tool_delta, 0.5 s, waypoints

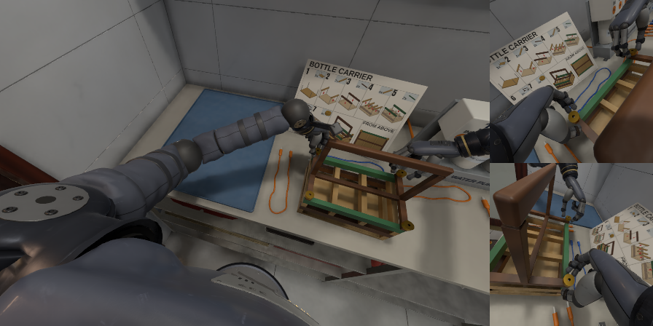R 502 508 319, -18 96 -21, -77 0 64, 31, tips 15 24 124, 24 70 126, 6 70 125, -10 40 66, -21 39 59. L 250 506 408, 20 96 -19, -70 0 -72, 31, tips 15 -24 125, 24 -70 126, 7 -70 126, -10 -40 66, -21 -39 59. Base. Head 25 55. Camera 644, 0 82 57, 100 0 0

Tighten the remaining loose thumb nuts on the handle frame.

R499500500500500500489t500505500i500493500m500494500r500500500l500500499 L500500500500500500475t500493499i500508499m500508499r500500500l501501501 B500500500 E501499
